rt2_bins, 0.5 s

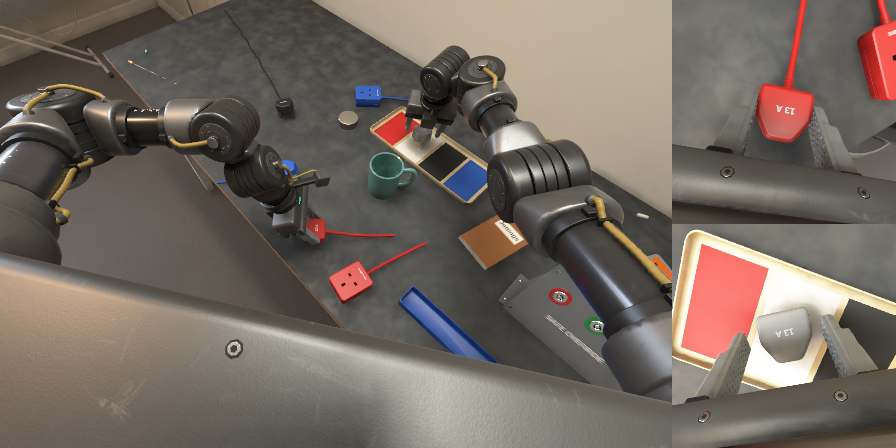R 748 -84 51, 28 -2 -96, -6 -100 0, 68. L 404 125 49, 8 -39 -92, -98 -20 0, 48. Base. Camera 114 14 629, 47 10 -88, 21 -98 0

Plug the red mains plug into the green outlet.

0 122 130 159 127 118 157 97 132 127 183 113 125 140 173 128 128 128
